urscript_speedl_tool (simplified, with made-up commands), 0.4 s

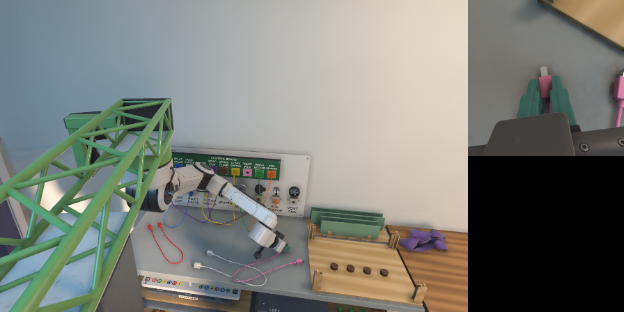R 228 909 1000, 56 70 44, 62 0 -78, 15. Base. Camera 930, 0 42 91, 100 0 0

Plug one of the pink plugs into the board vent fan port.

speedl(in_tool([0.030, 0.000, -0.040, 0.00, 0.00, 0.00]), a=5)
rq_move(255)
set_base([0.000, 0.000, 0.000])
